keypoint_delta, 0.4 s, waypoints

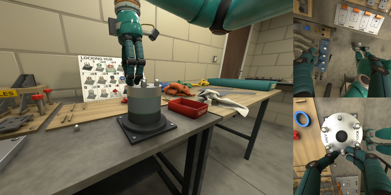R -44 19 276, 0 100 1, 45 0 -89, 17, tips 0 -17 146, 12 17 146, -12 17 146. L -460 -243 -172, 0 100 0, 77 0 64, 126, tips 0 75 145, 12 -74 147, -12 -74 147. Base. Head -40 15. Camera 1020, 0 26 97, 100 0 0

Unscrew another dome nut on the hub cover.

R502500500535500504464500495t500499500i500500500m500500500 L500500500 B500500500
